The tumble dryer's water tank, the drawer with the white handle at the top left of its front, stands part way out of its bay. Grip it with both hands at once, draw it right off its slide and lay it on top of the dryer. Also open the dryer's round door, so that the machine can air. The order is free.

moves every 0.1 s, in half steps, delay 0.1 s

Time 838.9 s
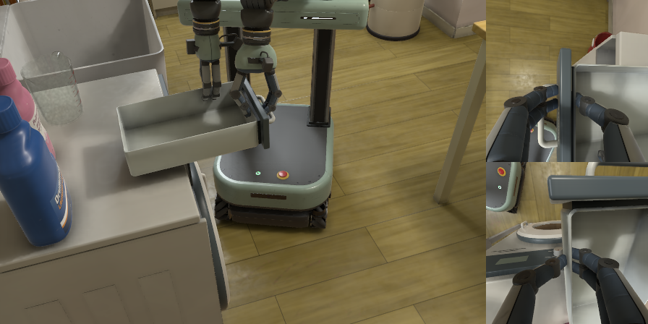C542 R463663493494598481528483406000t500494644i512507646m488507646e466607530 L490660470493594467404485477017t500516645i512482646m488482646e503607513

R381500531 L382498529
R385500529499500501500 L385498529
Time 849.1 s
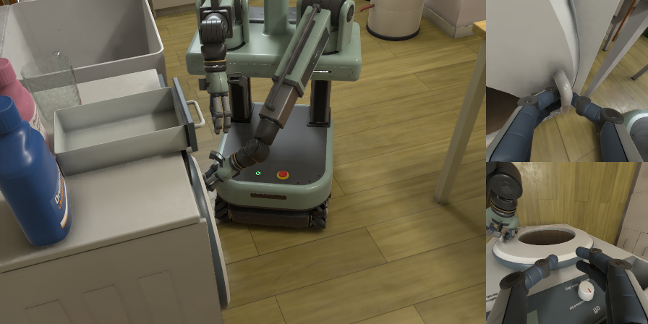C542 R471701507500590456531458415026t500478645i512521646m488521646e472653558 L450785541424564513517500599000t500509644i512498644m488486646e508733550

R501500501499500499500t500504500i500496500m500496500 L504498498t500477487i500512493m500520491
R503500500 L508498500t500475485i500514492m500522490
R504502498t500504500i500496500m500496500 L516498501500502500500t500474484i500515492m500524489
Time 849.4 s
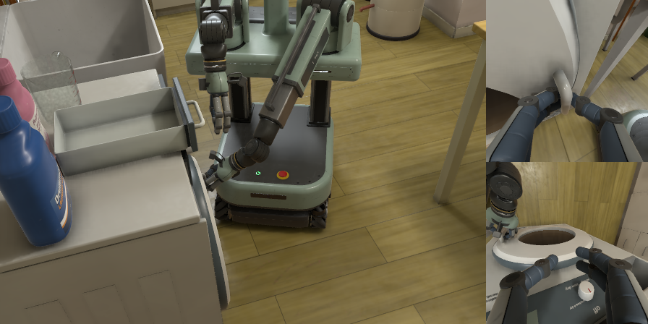C542 R471701507501589455531457415023t500480645i512519646m488520646e471653559 L450785541424564513517500599000t500509644i512498644m488486646e508733550

R506502497499498499500t500504500i500496500m500496500 L526498502500504500500
R510502495t500504500i500496500m500496500 L538498503m500525488
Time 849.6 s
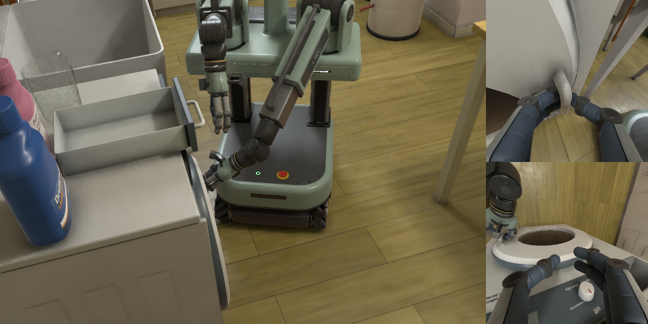C542 R472701507501589455531457415018t500482645i512517646m488517646e472653559 L450785541424564514518500598000t500508644i512498644m488486646e508733550

R511504494497498497500t500504500i500496500m500496500 L552498503501506499500t500474483i500517490m500524489
R515506492t500504500i500496500m500496500 L567498502500506497500
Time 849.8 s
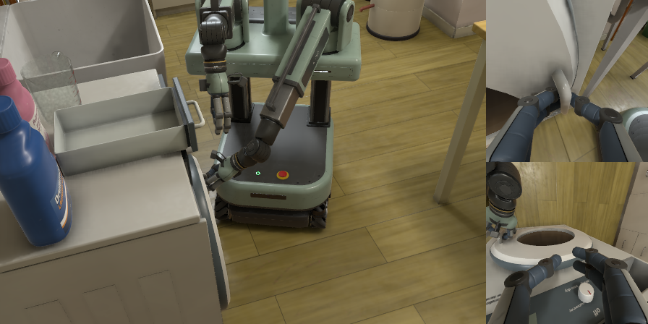C542 R472701507502589454532456416013t500484645i512515646m488515646e472654559 L453785541425564515519500598000t500507644i512499644m488486646e512733550

R515510490496498496500t500504500i500496500m500496500 L572496502501508499500
R517512485494498495500t500504500i500496500m500496500 L586496499500510497500t500476485i500513493
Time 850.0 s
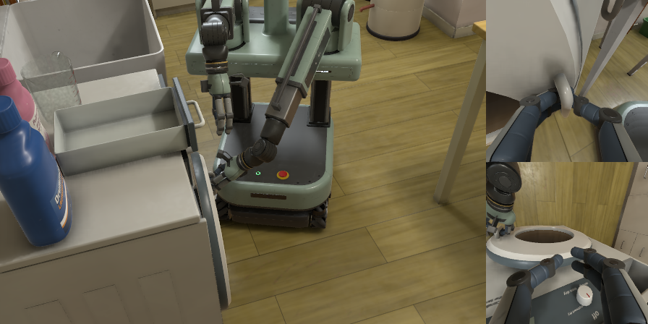C542 R474702506503589454531455416009t500487645i512513646m488513646e472655558 L459786542425564516521500598000t500506643i512502642m488489645e516732550

R518516481493496493500t500504500i500496500m500496500 L603496495500512497500
R518518478493496493500t500504500i500496500m500496500 L616496491500514497500
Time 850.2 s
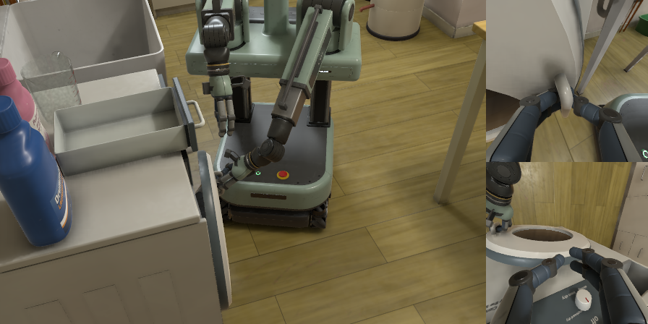C542 R475703505505588452531453417004t500489645i512510646m488511646e473656558 L467786542426565519524500597000t500506643i512502642m488488645e522732549

R518520478490494493500t500504500i500496500m500495500 L623496486500514497500i500513492
R515520478490494493500t500504500i500496500m500495500 L625496480500514497500
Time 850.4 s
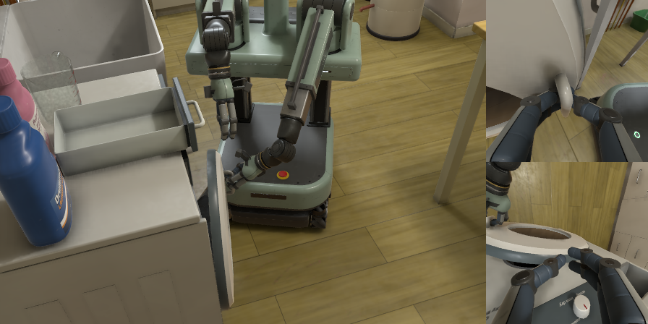C542 R477705503507586450531451419000t500492645i512508646m488508646e473658557 L477785542427565521529500596000t500506643i512503642m488488645e530731547

R512522478488494492500t500503499i500498499m500498499 L627496473500514497500
R511524477490496490500t500512494i500490496m500491496 L625496466500514497500
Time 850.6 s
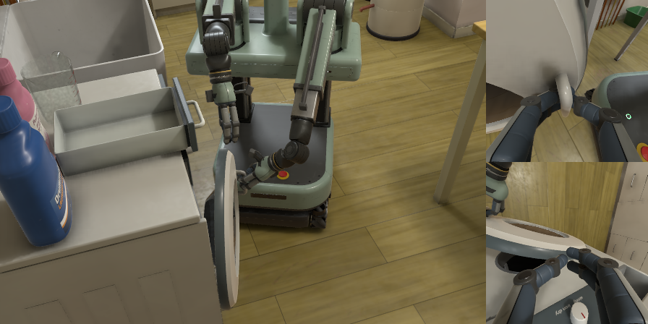C542 R478707501510585448532447421000t500494645i512506646m488506647e472661557 L488785540429566524533501595000t500506643i512503642m488488645e538731545

R509526476490496490500t500522487i500483491m500483491 L623496459500514497500
R509526476490496490500t500523485i500481490m500481490 L620496454500514497500
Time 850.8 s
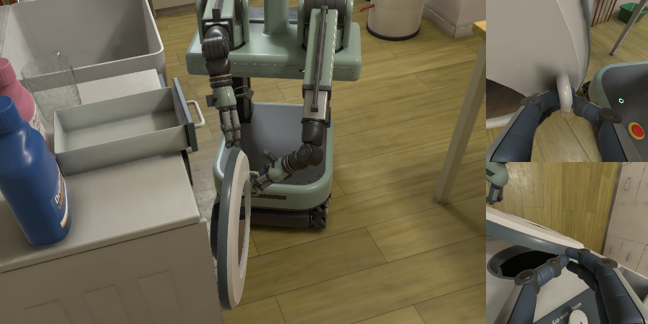C542 R479709499513583445531444423000t500497644i512504645m488504645e472663557 L499785538430566527537501593000t500506643i512504641m488488646e546731541

R508528477488494489500t500516491i500487494m500487494 L619496450500514497500
R509532478487494491500t500508496i500493497m500493497 L617496443500514497500i500511494
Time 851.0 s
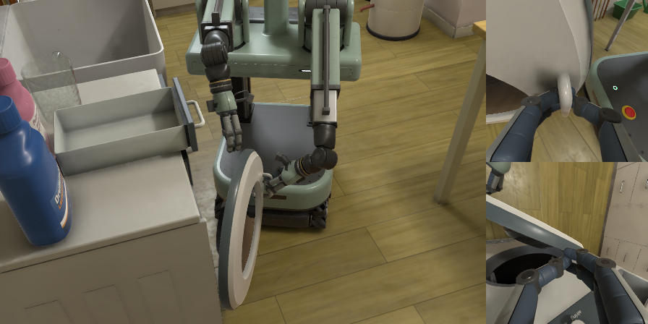C542 R480712496516580443531441426000t500499643i512502645m488502645e471666556 L509785534432566530541501591000t500506643i512504641m488488646e554731536

R509534478487494491500t500502499i500498499m500498499 L614496437500512497500m500522489
R512536478487496491500t500497501i500502501m500502501 L611496431500512497500
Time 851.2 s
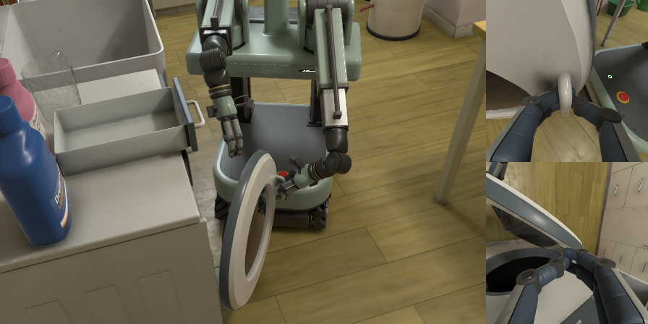C542 R481714494520577440530437429000t500498643i512503645m488503645e470670556 L519785530433567533545501589000t500505643i512505641m488488646e561732529

R512538481487496491500 L607496427500512497500
R514540483487496491500 L602496423500512497500i500509495
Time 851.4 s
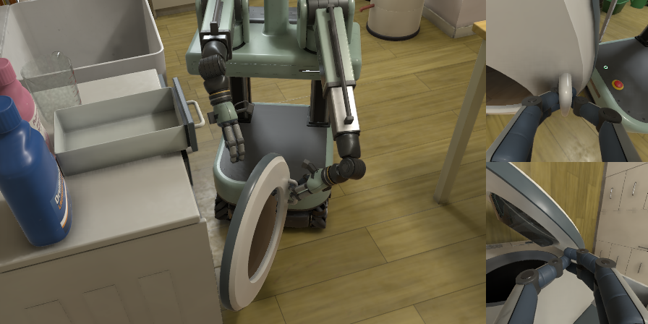C542 R482718492523574437529433431000t500496644i512504646m488504646e469674556 L529785524435567536549501587000t500505643i512506640m488488646e568732522

R514540485487496491500 L598496419500512497500t500476485m500523488
R514536485487496491500 L585496421500510497500i500508496
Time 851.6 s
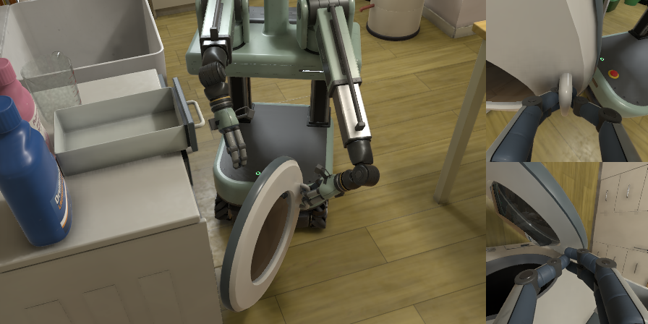C542 R484721491526571435528430435000t500496644i512504646m488504646e469678556 L538785518437567539553501585000t500505643i512506640m488488646e575733514

R514532488488496492500 L574496427500508497500m500524488
R511526491490498493500 L560496436501506499500i500507497
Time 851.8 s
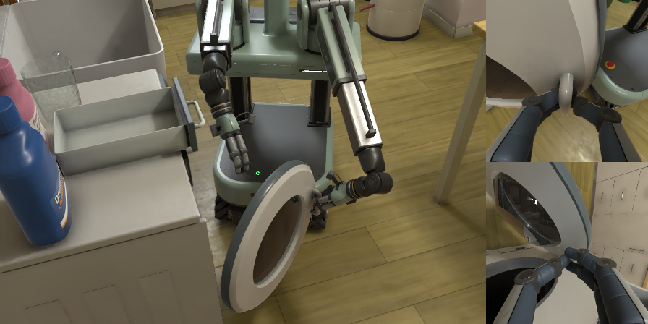C542 R485725489529568432527426438000t500496644i512504646m488504646e469682556 L546785512438567541556501583000t500505643i512506639m488487646e580733507

R510522495491498495500 L548496446m500524487
R506514497 L531496461500500497500
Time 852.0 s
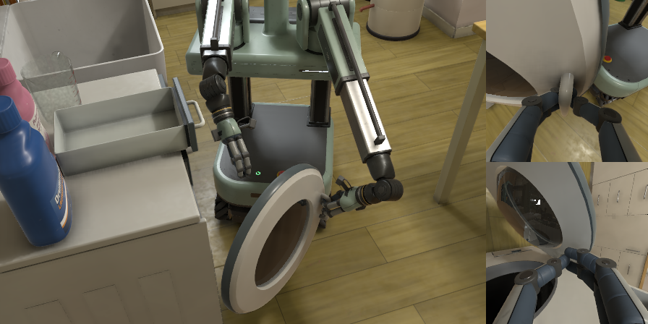C542 R486727489530565430526424440000t500496644i512504646m488504646e469685556 L551785506440567543559500581000t500505643i512506639m488487647e584734501

R504506498 L516496477
R501502499499500499500 L505496489500498497500i500506499m500525487
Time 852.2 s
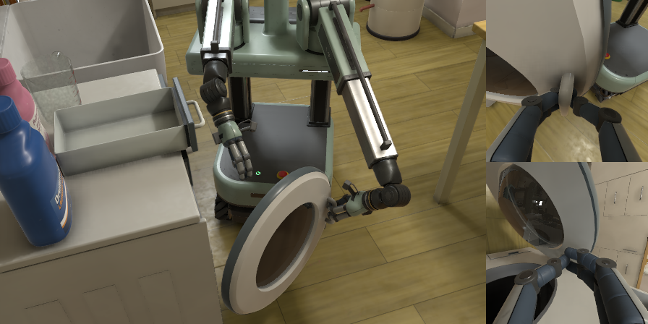C542 R487728488531564429525423442000t500496644i512504646m488504646e469686556 L554785503440567544559500580000t500505643i512506638m488487647e585734498

R500500500 L501496496
hold
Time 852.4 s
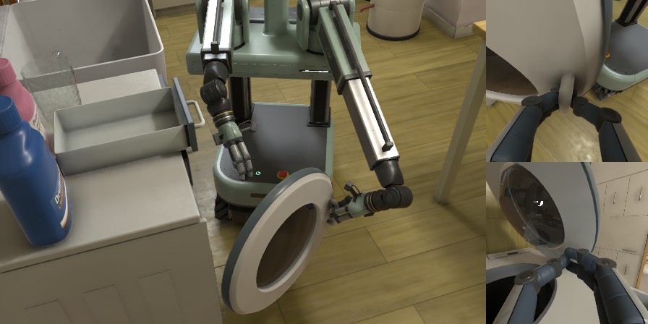C542 R487729488531563429525423442000t500496644i512504646m488504646e469687556 L554785503440567544560500580000t500505643i512506638m488487647e585734498

Rt500501500i500499500m500499500
R500500500 Lt500487493i500503500m500513494
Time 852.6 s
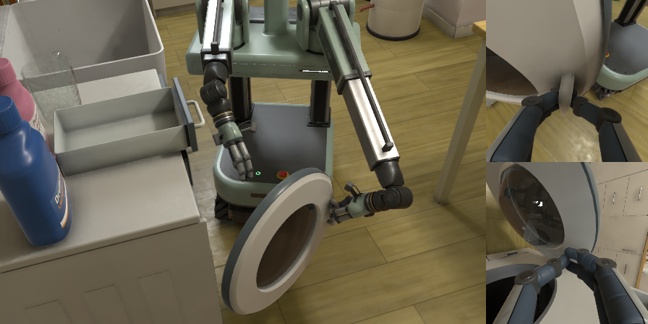C542 R487729488532563429525422442000t500496644i512504646m488504646e469687556 L554785503441567545560500580000t500505643i512506639m488487647e585734498

R503504500499500499500 Lt500501500i500501500m500501500
R506506500 L500496497t500502500i500498500m500498500
R507508498496500499500 Lt500504500i500496501m500496500
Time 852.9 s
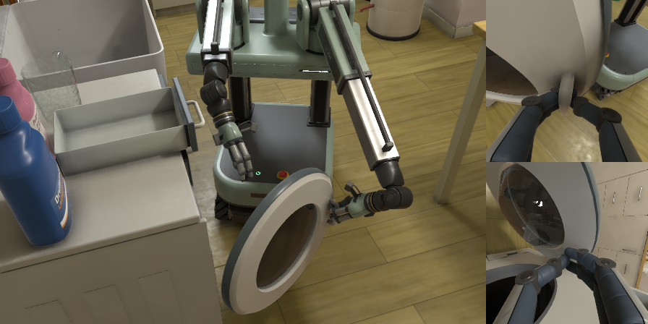C542 R487729488532563429525422442000t500496644i512504646m488504646e469687556 L554785503441567545560500580000t500507643i512506638m488486648e585734498

R506508497496498499500 L503496497t500510501i500483504m500490499
R506508497494498497500 Lt500522502i500468507m500479498
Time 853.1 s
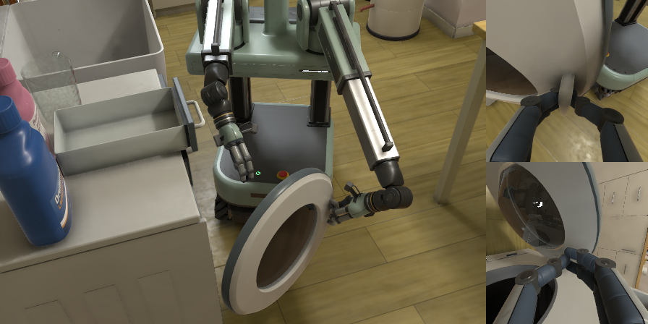C542 R488730488532562428525421443000t500496644i512504646m488504646e469689557 L554786503441567544560500580000t500508642i512506638m488484647e585734498

R506508497 L508494491t500522503i500462508m500485499
R508508500496500496500 L518492481t500516502i500457509m500492500
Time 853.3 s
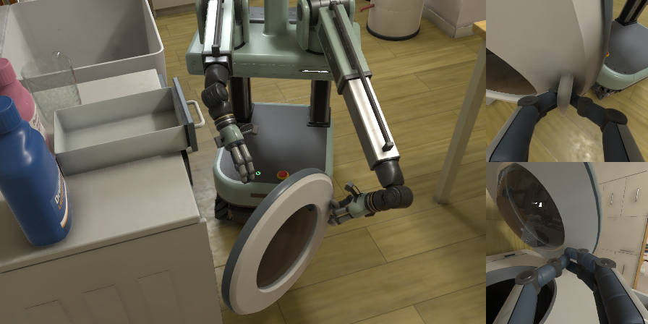C542 R488731488533560427524420445000t500496644i512504646m488504646e469690557 L555785503441568544559500580019t500520644i512495640m488473646e586734498

R511510500494500497500 L540494478500496500500t500507501
R516514498493500496500 L560492477499492499500t500503501i500494501m500501500
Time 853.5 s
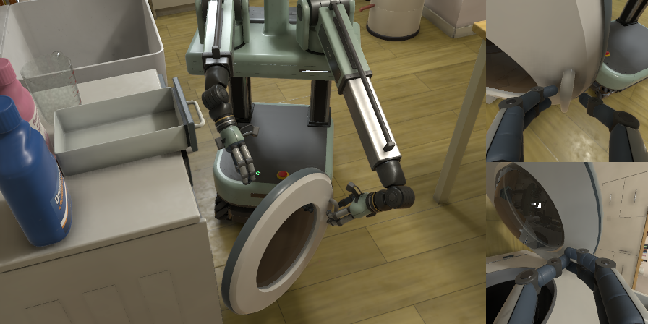C542 R489732487534559427523419446000t500496644i512504646m488504646e470691557 L556785501440568543559500581044t500529645i512468646m488468646e588733496

R518518498493500496500 L572486496497488497500i500504501
R524520498490500496500 L577476529497482494500i500507501m500501500
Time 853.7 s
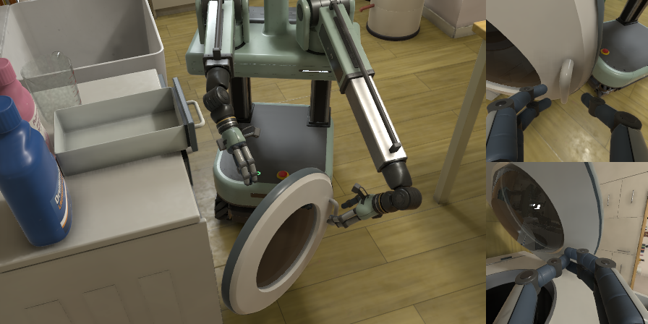C542 R491733487534557425523418448000t500496644i512504646m488504646e471693557 L562784499440568542557500582048t500531645i512463646m488469647e594732496

R528516499490500496500 L577470558496478493500t500501500
R534512499490502496500 L573466574497476492500
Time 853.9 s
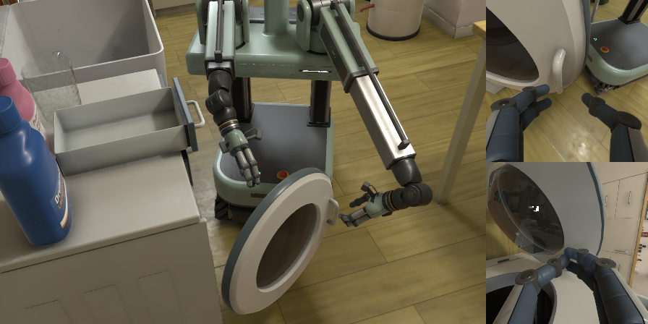C542 R493735487535554424522416450000t500496644i512504646m488504646e472696558 L569782502438569537552500585046t500531646i512468647m488469646e601729503

R535508497491502497500t500501500 L563468573497480492500
R534506496491502497500 L553472563498482493500
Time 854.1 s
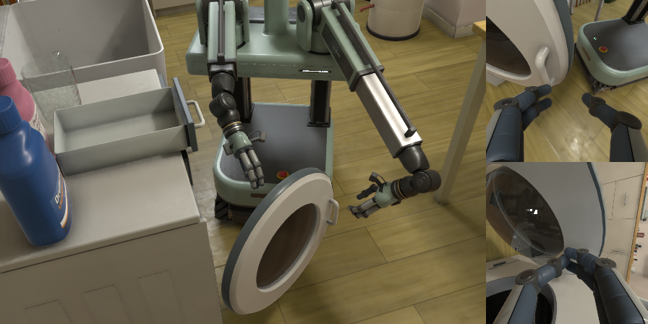C542 R496736487535552422520414452000t500496644i512504646m488504646e475698559 L575780508437571532545500589045t500532645i512469647m488469647e606726512

R532502489 L538480544498488496500
R535500478i500498499m500498499 L522488523
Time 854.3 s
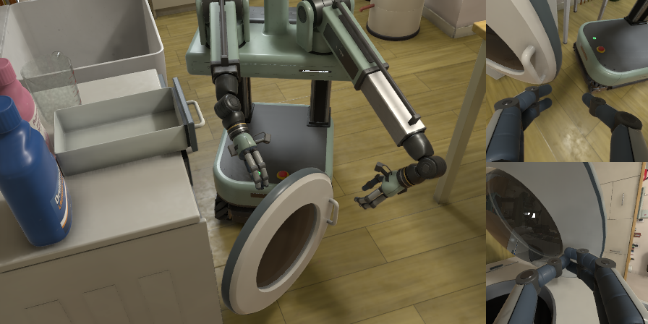C542 R499736486535550420520413454000t500496644i512504646m488504646e477699559 L580777514437573528540500591045t500532645i512469647m488469647e609723519

R536498471
R534498469 L500498503500500500500
